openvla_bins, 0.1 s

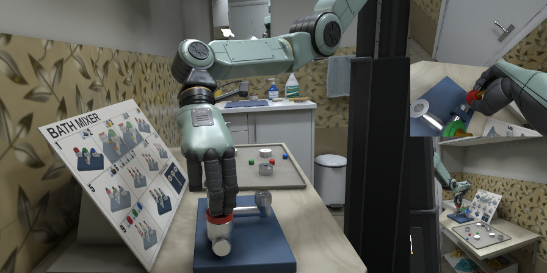R 23 107 487, 7 97 23, 10 22 -97, 23, tips 19 34 148, 30 77 150, 8 77 149, -13 50 69. Base. Camera 337, -7 -97 -23

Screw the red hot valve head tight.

128 128 128 129 143 131 19 128 128 128 128 128 128 128 128 128 128 128 128 128 128 128
